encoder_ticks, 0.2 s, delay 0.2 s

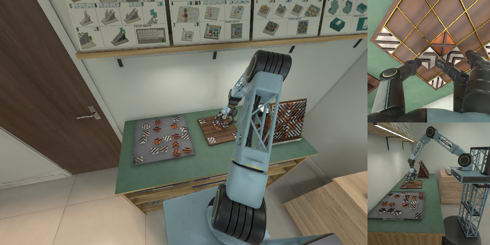R joints 34 51 6 91 -7 38 -70, 696 -362 77, 0 0 -100, 70 71 0, 33, tips 0 -30 176, 30 94 176, 0 26 178, -30 94 176. Torso joints 649. Base. Head -14 47. Camera 17 184 920, 66 -17 -73, -24 -97 0
2431,2627,2113,3087,1968,2481,1254,33,0,-30,176,30,94,176,0,26,178,-30,94,176,649,0,0,2048,1887,2583

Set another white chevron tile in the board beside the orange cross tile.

2431,2641,2112,3079,1970,2483,1259,18,0,-21,173,30,94,176,0,14,174,-30,94,176,649,0,0,2048,1887,2583
